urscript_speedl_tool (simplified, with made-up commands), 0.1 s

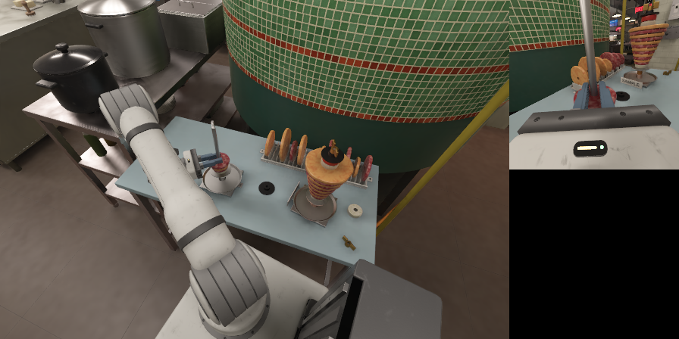R -137 668 608, 94 1 33, 33 0 -94, 19. Base. Head -61 50. Camera 1587, 0 77 64, 100 0 0

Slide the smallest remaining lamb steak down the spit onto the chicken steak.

speedl(in_tool([0.046, 0.006, -0.086, 0.00, 0.00, 0.00]), a=5)
rq_move(211)
set_base([0.000, 0.000, 0.00])
set_head([0.00, 0.00])
